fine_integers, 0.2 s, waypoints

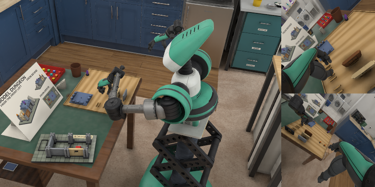R 336 -341 316, 1 0 -100, 98 20 1, 96, tips 15 -12 123, 21 106 124, 4 106 125, -13 107 122, -28 104 102. L 575 -39 92, -1 1 -100, -100 -5 1, 21, tips 15 -29 124, 24 -65 126, 7 -65 126, -10 -40 66, -21 -39 59. Base. Camera -204 1206 1255, 30 -72 -62, -91 -42 4
33570,-34108,31565,19875,24236,133,9600,1496,-1208,12305,2109,10567,12423,397,10634,12532,-1253,10671,12162,-2814,10437,10222,57492,-3867,9237,-22769,21596,223,2051,1500,-2919,12434,2353,-6459,12560,662,-6481,12569,-1001,-4009,6587,-2106,-3946,5947,0,0,0

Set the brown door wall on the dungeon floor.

33549,-34100,31567,19876,24243,156,9600,1492,-1200,12307,2113,10562,12425,393,10631,12533,-1256,10666,12164,-2815,10434,10224,57465,-8475,8898,-23722,20428,89,2037,1523,-2963,12436,2331,-6445,12558,660,-6487,12566,-1009,-4038,6530,-2159,-3889,5972,-15,4,1
